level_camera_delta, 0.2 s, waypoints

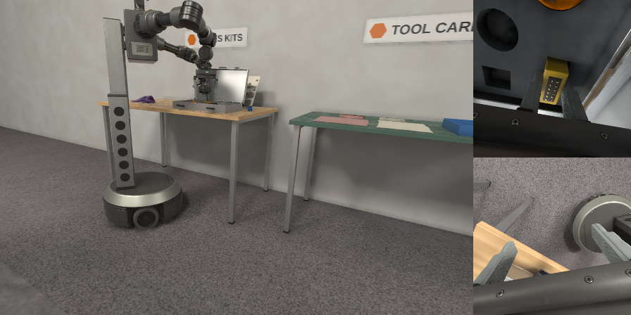R -181 56 1554, 0 100 0, -93 0 -36, 110. L -231 156 2059, 17 98 -9, 47 0 88, 27. Base. Camera 1007, 1 28 96, 100 -4 0

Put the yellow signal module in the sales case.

R499501500500499499500 L500502500500499500491 B501500500
